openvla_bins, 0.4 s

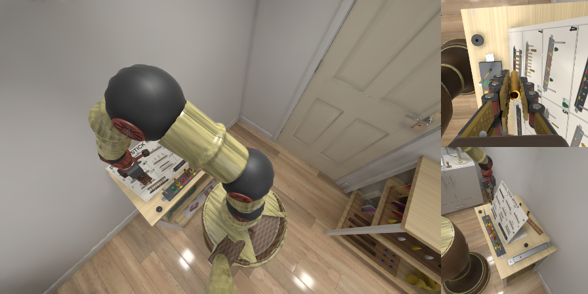R -375 158 789, 0 51 86, -74 -58 34, 14. Base. Camera 1755, 0 -51 -86

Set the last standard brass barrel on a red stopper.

188 101 166 128 127 127 0 128 128 128
